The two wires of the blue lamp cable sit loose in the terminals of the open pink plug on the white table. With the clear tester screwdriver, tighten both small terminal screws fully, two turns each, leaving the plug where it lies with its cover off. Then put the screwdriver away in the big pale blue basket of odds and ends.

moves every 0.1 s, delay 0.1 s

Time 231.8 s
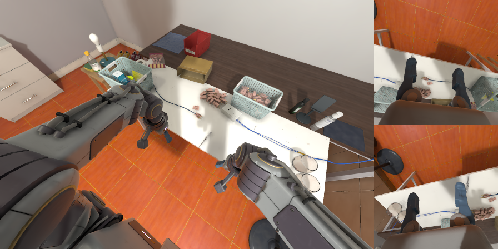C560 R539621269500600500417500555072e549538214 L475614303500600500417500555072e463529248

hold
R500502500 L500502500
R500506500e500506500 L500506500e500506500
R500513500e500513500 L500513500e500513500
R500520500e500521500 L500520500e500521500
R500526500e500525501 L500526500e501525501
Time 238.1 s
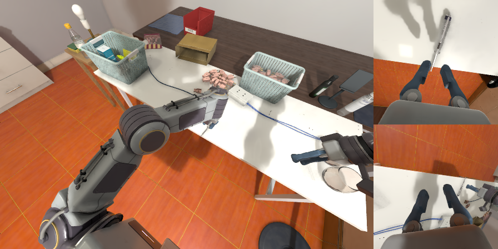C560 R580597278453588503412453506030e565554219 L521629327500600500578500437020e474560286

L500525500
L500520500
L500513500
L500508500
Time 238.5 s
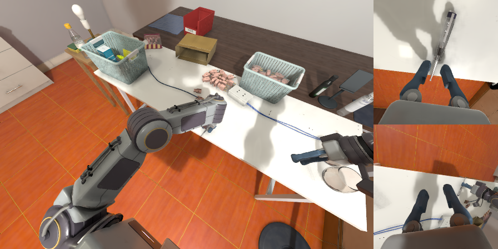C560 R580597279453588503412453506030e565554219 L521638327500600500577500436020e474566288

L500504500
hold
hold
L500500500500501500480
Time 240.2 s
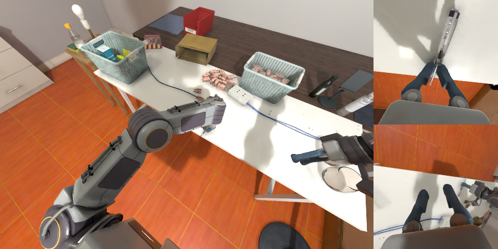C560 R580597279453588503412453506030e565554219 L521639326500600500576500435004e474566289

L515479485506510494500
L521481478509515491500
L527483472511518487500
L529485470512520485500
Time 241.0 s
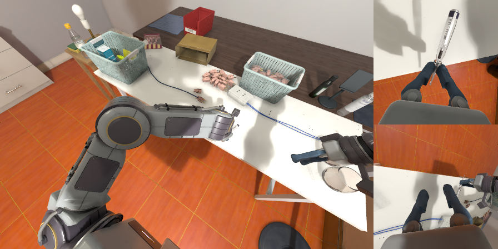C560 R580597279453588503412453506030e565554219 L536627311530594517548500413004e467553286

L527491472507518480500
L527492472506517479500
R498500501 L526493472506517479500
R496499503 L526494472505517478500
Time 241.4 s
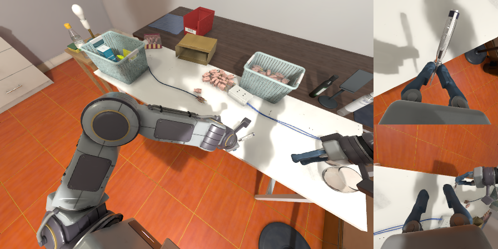C560 R580597279453588503412453506030e565554219 L546624301555582516529500404004e463550286

R492499505 L526494472504517477500
R489498507 L526494472503517477500
R487499508 L525495473502517477500
R487498509 L523496474501516479500
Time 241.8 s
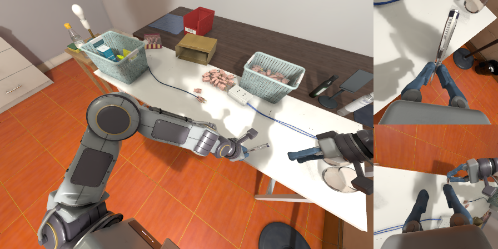C560 R577597280453588503412453506030e565553220 L555622291576564507509500400004e461553290

R490498507 L518497480500513483500
R493499505 L513498486500509488500
R496500503 L507500493500505493500
hold
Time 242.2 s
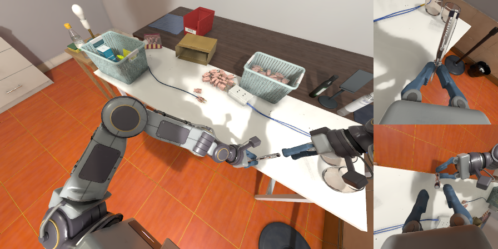C560 R574596282453588503412453506030e563553221 L561620284587549495494500400004e462560294

hold
hold
hold
L500500500 B501503502
B504510506
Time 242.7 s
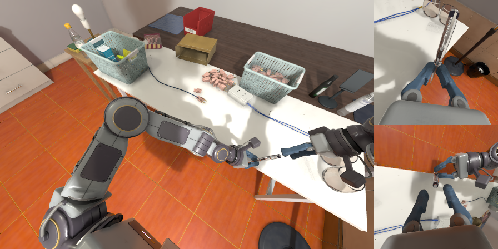C560 R573596283453588503412453506030e563553221 L561621283588547494493500400004e462561295

B509521513
B514533520
B518543526
B521551530
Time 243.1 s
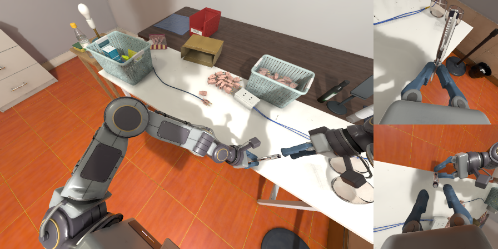C560 R576594282453588503412453506030e565551221 L564619282588547495494500400004e464559294

B523557534
B524561537
B524562537
B524560536
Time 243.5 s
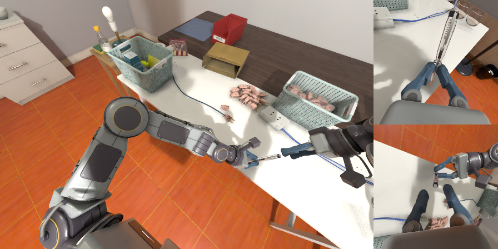C561 R569597283453588502412453505030e559554222 L557622284588547495494500400004e458562294

R500500499 B523557534
B521551532
B517544527
B514534521
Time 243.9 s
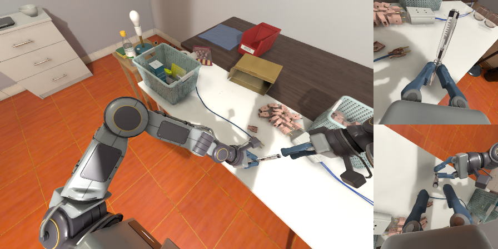C560 R576593283453588502412453504030e566551221 L563618283588547496495500400004e464558292

B510523514
B505512507
hold
hold
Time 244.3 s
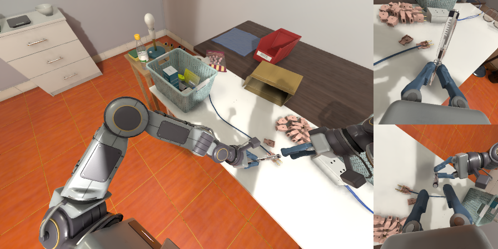C560 R576595278453588503412453507030e566552216 L564620279588547493492500400004e466560290

hold
hold
hold
hold
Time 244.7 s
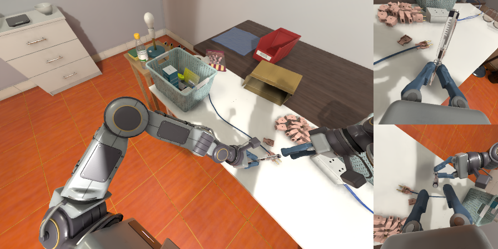C560 R577595278453588503412453507030e566552216 L565620278588547493492500400004e466560291

hold
R498504500500500500492
R495509500
R491518500
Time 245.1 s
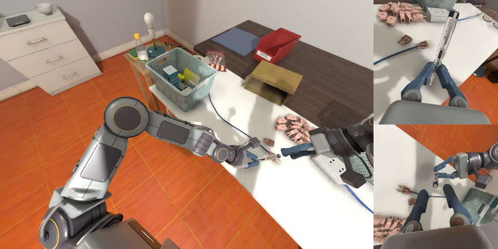C560 R577595278453588503412453507029e566552216 L565620278588547493492500400004e466560290

R487525500
R485529501
R484529501
R487524501
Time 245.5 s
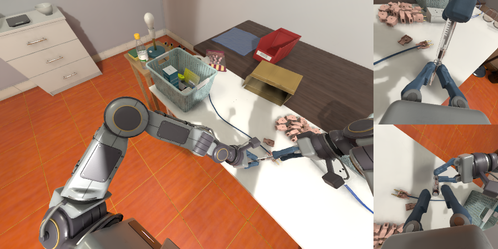C560 R573603278453588503412453507022e566551215 L565620278588547493492500400004e466560290

R491518500
R495510500
hold
hold
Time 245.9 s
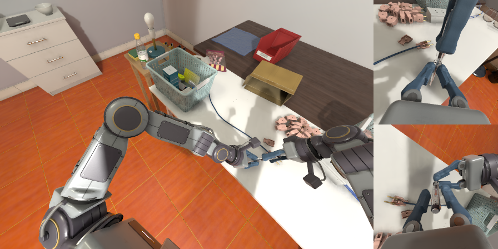C560 R569610278453588503412453507022e567552214 L565620278588547493492500400004e466560290

R500500500500500501478
hold
hold
hold
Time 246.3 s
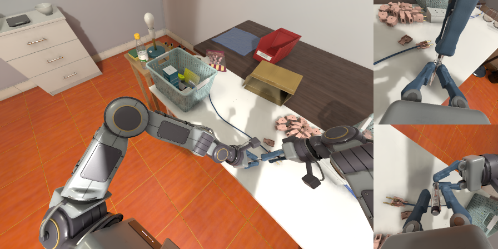C560 R569610278453588503412453507021e568552214 L565620278588547493492500400004e466560290

hold
hold
hold
hold
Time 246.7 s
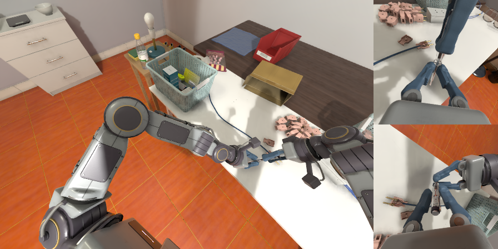C560 R569610278453588503412453507013e568552214 L565620278588547493492500400004e466560290

hold
hold
L500500500500500500512
hold
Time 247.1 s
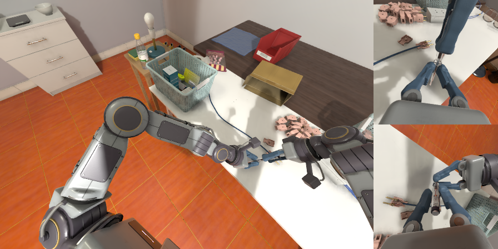C560 R569610278453588503412453507012e568552214 L565620278588547493492500400004e466560290

hold
hold
hold
hold
R502499500500500499500 L500500500500500500540
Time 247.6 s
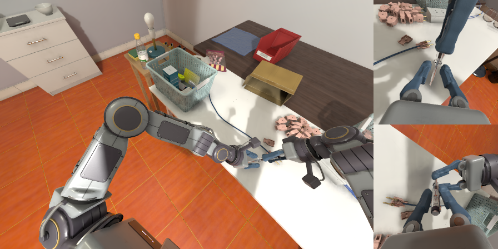C560 R569610278453588503412453507012e568552214 L565620278588547493492500400018e466560290

R505498501500500497500 L500500500500499500540
R509497502500500494500 L502501501500499500540
R513496503500500492500 L506503502500499500540
R517496504502496490500 L511505505
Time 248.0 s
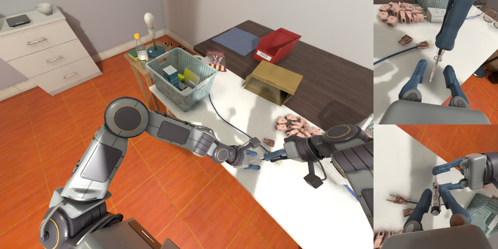C560 R571610278456590503410456507012e567552215 L565620278588547494493500400038e466560290

R518496504505488489500 L517508507
R519496505509476489500 L520510508
R518497504512463489500 L522511508
R518498504514454488500 L522511508
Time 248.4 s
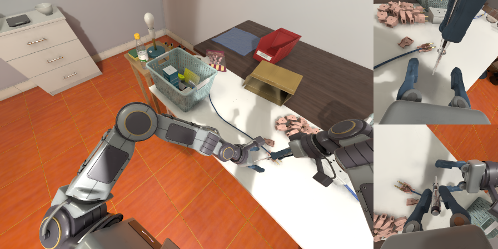C560 R577608280467594503406468488012e564551217 L571623281588547494493500400065e470563290

R518499504514449488500 L522511509
R518500504513448488500 L522510509
R518501505511448489500 L522510509
R518502504509448489500 L523511509
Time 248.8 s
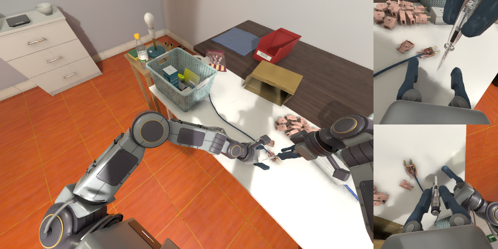C560 R583608281480598502428487432012e561552220 L579626284588547494493500400065e476570288

R518503504508447488500 L522511508
R518504504506447488500 L522511509
R518505504505446488500 L522511509
R516505504503451490500 L521510509
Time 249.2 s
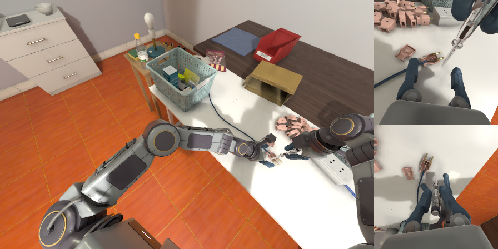C560 R590609282492600502482501402012e560554222 L586630286588547494493500400065e482577285

R513504503501460492500 L517508507
R509503502500473494500 L512506504
hold
R502501501500494498500 L502501501
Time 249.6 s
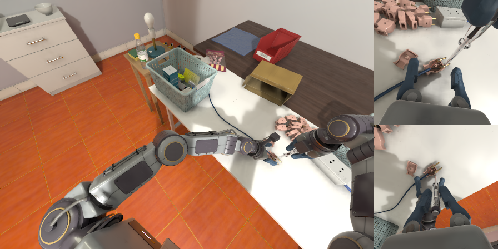C560 R594610283501600502527501404012e561559225 L592633289588547494493500400065e487585281

hold
R500500501500500500500
hold
hold
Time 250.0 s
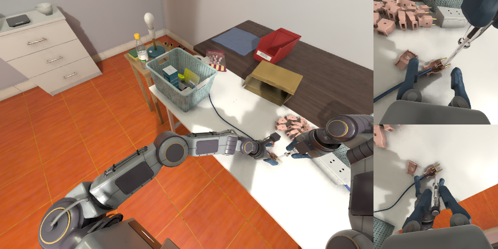C560 R594610284502600502530501405012e561559225 L592633289588547494494500400065e488586280

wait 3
L501501500500500500494
R500501500500499500500 L501502500
R500502500 L503504499
R500503500500498500500 L504505499
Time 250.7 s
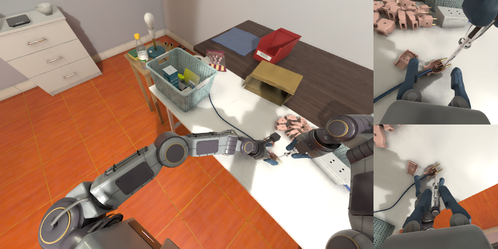C560 R594611284502600502530501405012e561559225 L592633289588547494494500400063e488586280

R500503500 L505506499
R501503499 L506507499
R501503499500499500500 L506507499
R501503500500498500500 L505507499
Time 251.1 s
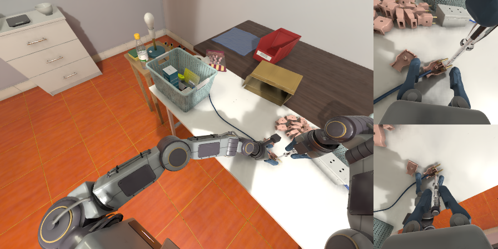C560 R594612284502600502531501405012e561559226 L594635288588547494493500400059e489589278

R500503500 L504506499
L503504500
R500501500
hold
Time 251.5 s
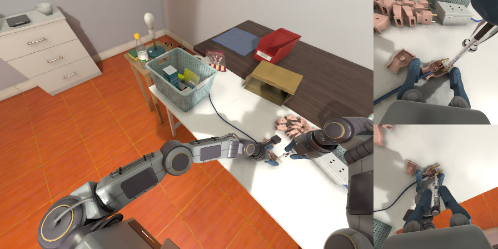C560 R594613284502600502533501406012e561560226 L596637288588547494493500400059e491592275

hold
L500500500500500499485
hold
hold
hold
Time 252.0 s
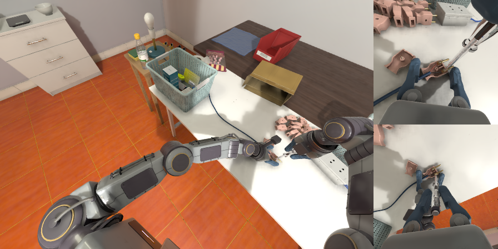C560 R594613284502600502533501406012e561560226 L596637288588547494493500400059e491593275

hold
hold
hold
hold
hold
